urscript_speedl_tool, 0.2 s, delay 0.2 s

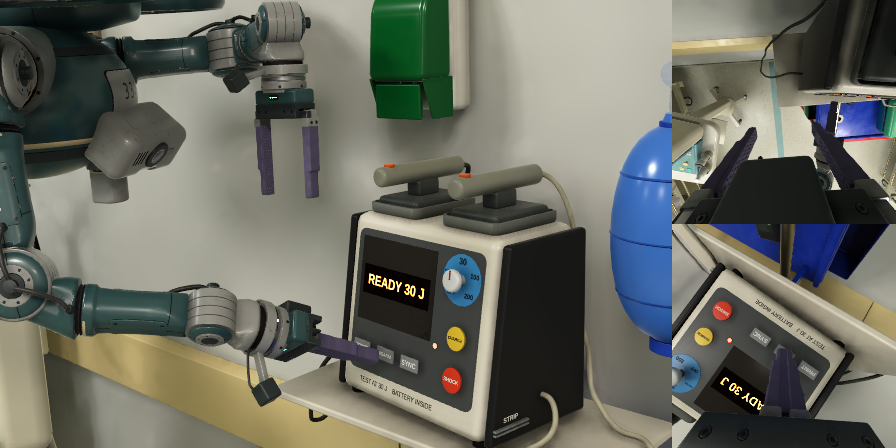R 23 414 1107, 81 41 42, -58 49 65, 0. L -76 210 1247, 0 100 -6, 73 -4 -69, 80. Camera 1585, -1 21 98, 100 4 0

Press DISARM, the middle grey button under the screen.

speedl(in_tool([-0.009, -0.002, 0.033, 0.00, 0.00, 0.00]), a=5) # right
rq_move(254) # right
speedl(in_tool([0.000, 0.000, 0.000, 0.00, 0.00, 0.00]), a=5) # left
rq_move(0) # left
